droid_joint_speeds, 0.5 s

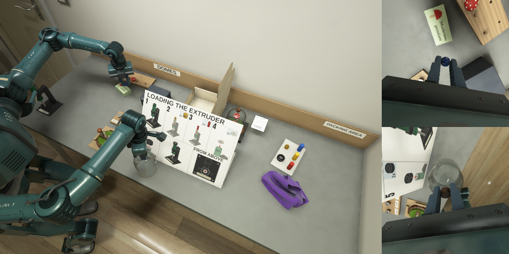R joints 101 12 -92 65 -79 94 -126, 543 -42 156, -2 1 -100, 0 -100 -1, 20. L joints 115 68 -115 95 -85 90 -59, 455 419 114, 0 9 -100, 99 10 1, 19. Torso joints 308. Base. Camera 658 -515 939, 9 59 -80, 99 -14 0

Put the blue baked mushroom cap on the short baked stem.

[0.00, 0.00, 0.00, 0.00, 0.00, 0.00, 0.00, 1.00, 0.01, -0.24, 0.09, 0.44, 0.18, 0.02, 1.36, 1.00, -0.002, 0.000, 0.000, 0.000]
